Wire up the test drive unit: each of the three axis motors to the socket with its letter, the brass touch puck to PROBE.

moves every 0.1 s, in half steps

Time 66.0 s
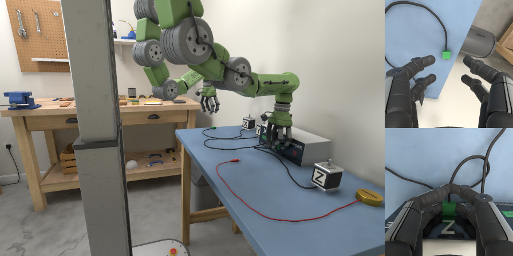C516 R588573445497600496467503594000t518497645i518507646m482516645r482483646e527501404 L526558542513598512443497582045t518531646i518470646m482470647r482531647e467521481

Rt500470501i500527500m500516502r500485501 L500570497501500492500
R494498495t500475503i500526503m500518502r500483501 L500566497501500492500
R495482496t500489501m500511501r500489501 L499554498503500493500
R495464496502500499500t500498500i500504500m500503500r500497500 L499538498503500493500
R492438496504500495500i500501500m500499500r500501500 L499518498
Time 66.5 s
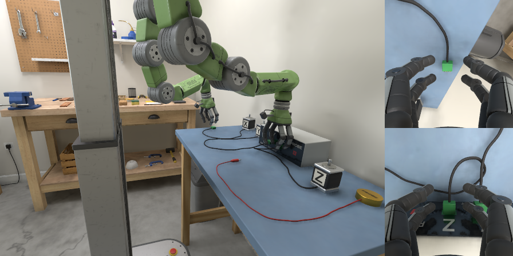C516 R587570445497600496468503595047t518468647i518531646m482533647r482467647e525501403 L526573542519597513444500583045t518531646i518470646m482469647r482531647e463524477

R483420490506500491500
R468418476513500483500
R452432458518500474500
R437458437520502470500
R429482426518502474500
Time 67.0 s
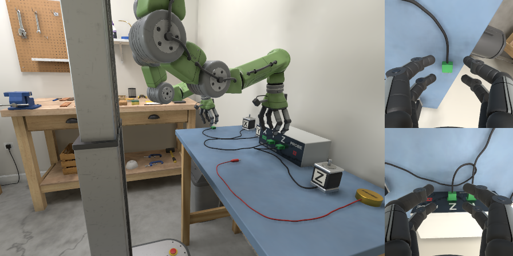C516 R579553438515598509468496595047t518469646i518531646m482532647r482468647e506505389 L526574542520597513443500582045t518531646i518470646m482469647r482531647e463524476

R425496421511502482500
R426500422
R429500426493500507500e432486458 Le501502502
R432502426485500521500
R434502429485502523500
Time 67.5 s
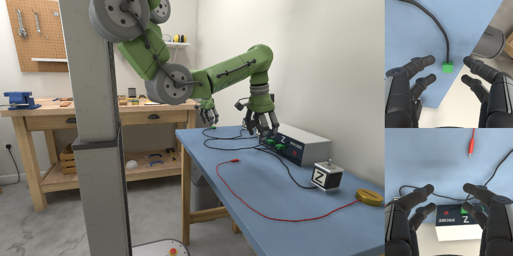C516 R560552419517598510468496595047t518469646i518531646m482532647r482468647e484506375 L526574542520597514443500582045t518531646i518470646m482469647r482531647e463524477

R437500434487502519500
R450500448492502513500
R465500461
R480500480498500504500
hold
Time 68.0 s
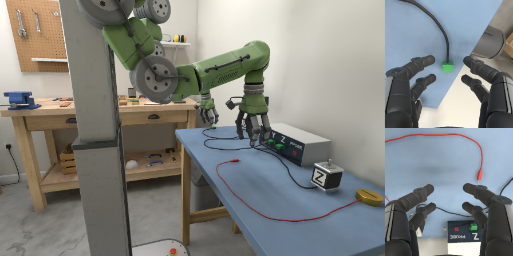C516 R550552407508600504470498595047t518469646i518531646m482532647r482468647e477503371 L526574542520597514443500582045t518531646i518470646m482469647r482531647e463524477

hold
hold
R499500498
Rt500494502i500506502m500506502r500494502
R498500497t500480504i500520503m500520503r500481503
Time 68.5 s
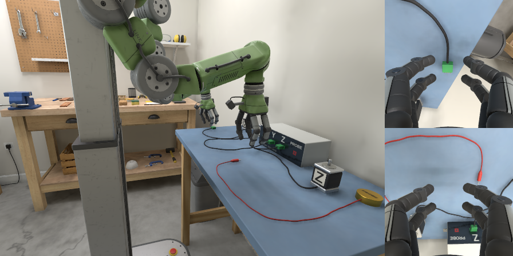C516 R550552407507600504469499595048t518468647i518532647m482532647r482468647e477503371 L526574542520597513443500582045t518531646i518470646m482469647r482531647e463524477

Rt500466502i500534502m500533501r500466502
Rt500467499i500536498m500536498r500464498
Rt500476497i500526497r500474497
Rt500488497r500487497
hold
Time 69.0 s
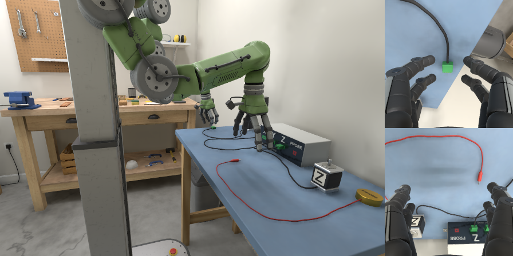C516 R550552407507600504469499595126t518427647i518573647m482572647r482427647e477503371 L526574542520597514443500582045t518531646i518470646m482469647r482531647e463524477

hold
hold
Rt500505500i500497500m500498500r500502500 L506516501493500510500t500498500i500502500m500503500r500497500
Rt500512500i500491500m500492500r500508500 L510532503487500519500t500496500i500504500m500505500r500495500
Rt500512500i500489500m500489500r500511500 L512538503483502525500t500496500m500505500r500495500
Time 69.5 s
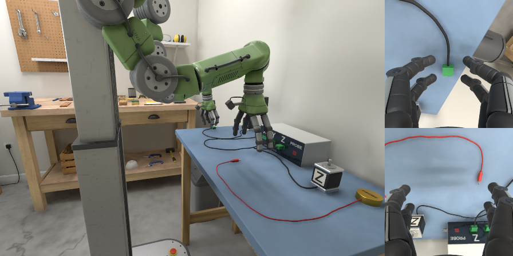C516 R549552407507600504469499595123t518431647i518570647m482570647r482429647e477503371 L527577542513599509443500583042t518529646i518471646m482471647r482529647e467524480

Rt500510499i500489499m500490499r500511499 L510534503483502525500t500496500i500504500m500505500r500495500
Rt500506499i500490499m500490499r500510499 L506522501489500518500t500496500i500504500m500505500r500495500
Rt500505500i500489500m500489500r500511500 L499510498494500509500t500496500i500504500m500505500r500495500
Rt500505500i500488500m500488500r500512500 L496502498498500504500t500496500i500504500m500505500r500495500
Rt500505500i500487500m500488500r500512500 Lt500496500i500504500m500505500r500495500
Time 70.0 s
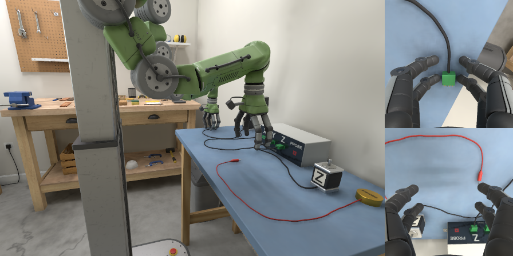C516 R550552407507600504469499595094t518444646i518553647m482553647r482447647e477503371 L528582542500600500444500583030t518523646i518477646m482478647r482522647e474521487

Rt500507500i500488497m500488497r500512497 Lt500496500i500504500m500505500r500495500
Rt500507500i500488491m500488491r500512491 Lt500496500i500504500m500505500r500495500
Rt500508500i500487485m500487486r500513486 Lt500496500i500504500m500505500r500495500
Rt500509497i500489487m500489487r500512487 L499502498t500496501i500504501m500501500r500499500
Rt500509494i500490492m500490492r500511492 Lt500496500i500504500
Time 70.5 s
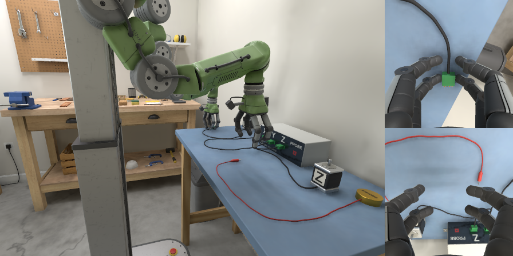C516 R549552407507600504469499595062t518455646i518533634m482533634r482467634e477503371 L528582542500600500444500583019t518517646i518482646m482481647r482519647e474521487

Rt500509490i500497497m500497496r500503496 Lt500496500i500504500r500500499
Rt500512487i500497499m500497499r500502499 Lt500495500i500505500
Rt500511490i500498500m500498500r500502500 Lt500495500i500505500
Rt500508496i500499500m500499500r500501500 Lt500495500i500505500
Rt500504502i500487495m500487495r500513495 Lt500495500i500505500
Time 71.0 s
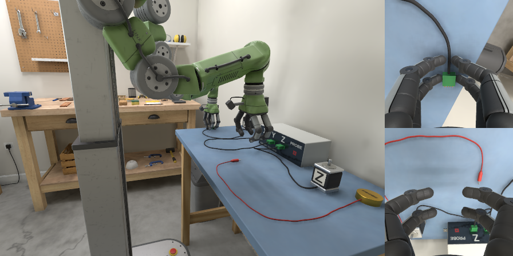C516 R549552407507600504469499595040t518471632i518527631m482528631r482472631e477503371 L528582542500600500444500583006t518510647i518488647m482482647r482520647e474521487

Rt500494503i500499500m500499500r500501500 Lt500495500i500505500r500499500
Rt500499498 Lt500495500i500505500r500500501
Rt500502496m500505502 Lt500495500i500505500
Rt500505497 Lt500494500i500506500
Lt500494499i500507499r500500499
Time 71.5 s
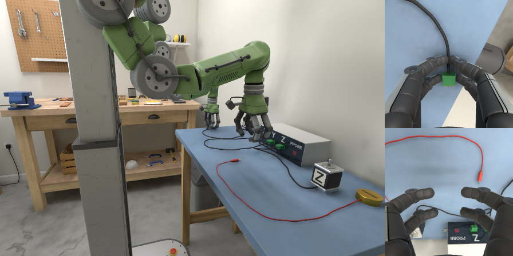C516 R549552407507600504469499595038t518472631i518526631m482526631r482474631e477503371 L528582542500600500444500583000t518505648i518492648m482481647r482520647e474521488

Li500508499
Lt500487494i500517492m500514495r500484495
Lt500470480i500540471m500539478r500459478
Lt500457463i500554444m500554454r500445455
Lt500456457i500555434m500557445r500443446
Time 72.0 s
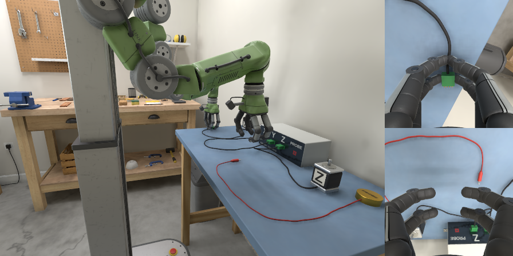C516 R550552407507600504469499595037t518473631i518526631m482526631r482474631e477503371 L528582542499600500444500583000t519502647i518493648m482482646r482515646e475521488

Lt500457459
R498498501 Li500555435m500557446r500445447
Li500555436m500557447
Li500556437r500445448
R497500500
hold
L497490500
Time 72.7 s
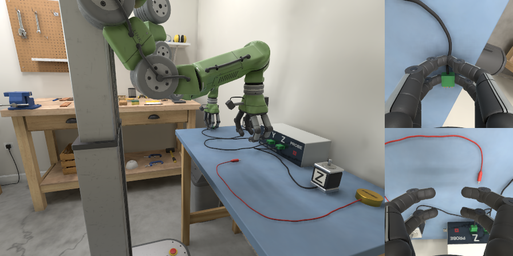C516 R549552407507600504469499595037t518473631i518526631m482526631r482474631e477503371 L528582542499600500444500583000t519501646i518493647m482483645r482515645e474521488

L497470500
L499440498503500498500
L498410494504502495500
L508400477504504495500
L522406452504506495500
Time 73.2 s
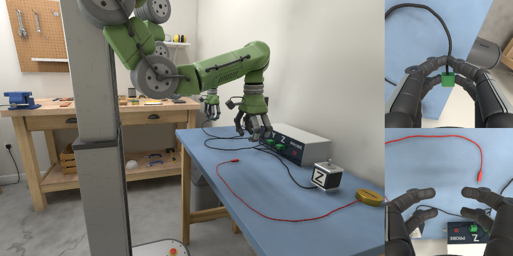C516 R549552407507600504469499595037t518473631i518526631m482526631r482474631e477503371 L529566541502600502445499584000t519501646i518493647m482483645r482515645e474520486

L536432424504508495500
L546464407500510497500
L551488396499510498500
L553496392499510498500
L551498394501512492500
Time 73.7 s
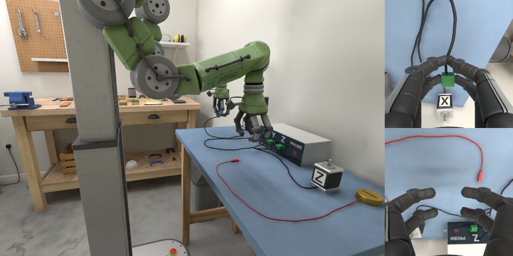C516 R549552407507600504469499595037t518473631i518526631m482526631r482474631e477503371 L541557518505600504452499588000t519501646i518493647m482483645r482515645e474520480

L550500395503512483500
L548500393501512482500
L548498393498512487500
L551498394497512492500
L554502397494510499500
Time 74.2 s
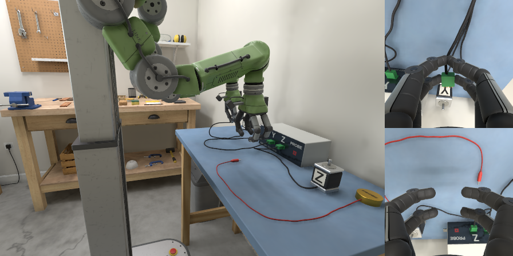C516 R549552407507600504469499595037t518473631i518526631m482526631r482474631e477503371 L554557491516599504461502592000t519501646i518493647m482483645r482515645e474522474

L555510406495510506500
L558524416495510514500
L555540436496508515500
L549554462497508517500
L538558485498506514500
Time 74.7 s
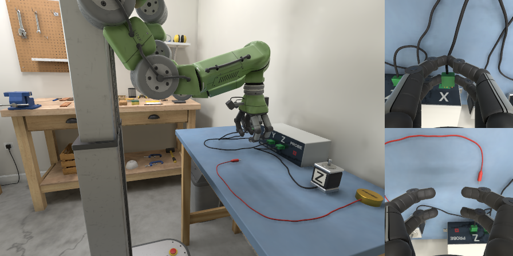C516 R550552407507600504469499595037t518473631i518526631m482526631r482474631e477503371 L568565472504600501468501595000t519501646i518493647m482483645r482515645e490518471

L527550500499504508500
L515534507500502503500
L505516506
hold
hold
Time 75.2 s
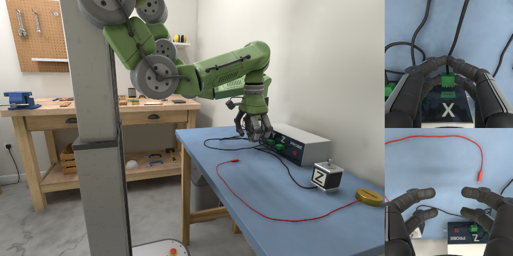C516 R549552407507600504469499595037t518473631i518526631m482526631r482474631e477503371 L573573472500600500470500595000t519501645i518493647m482483645r482515645e496516471

hold
hold
L511500505498502501500
L521500509498504501500
L523498511500504500500
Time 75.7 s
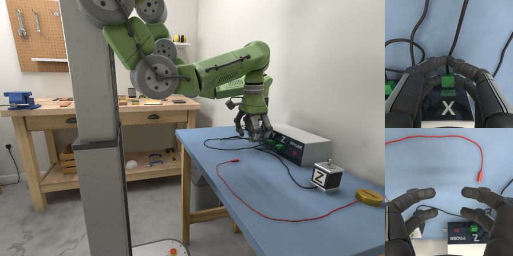C516 R549552407507600504469499595037t518473631i518526631m482526631r482474631e477503371 L575573473499600500472500596000t519501645i518493647m482483645r482515645e498515471

L517498507500504500500
L515496504
L512496503
L514496505
L517494507
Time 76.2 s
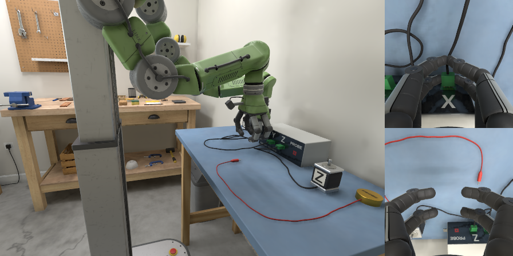C516 R549552407507600504469499595037t518473631i518526631m482526631r482474631e477503371 L578573474498600499473500596000t519501645i518493647m482483645r482515645e502513472

L523494508
L524494510
L523494508
hold
hold
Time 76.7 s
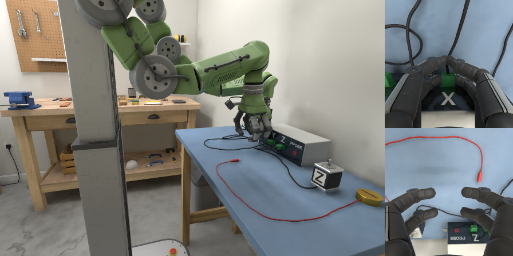C516 R549552407507600504469499595037t518473631i518526631m482526631r482474631e477503371 L579573474498600499473500596000t519501645i518493647m482483645r482515645e504511472

L508494504
L501496502
L497498500
L492498499
L490498497
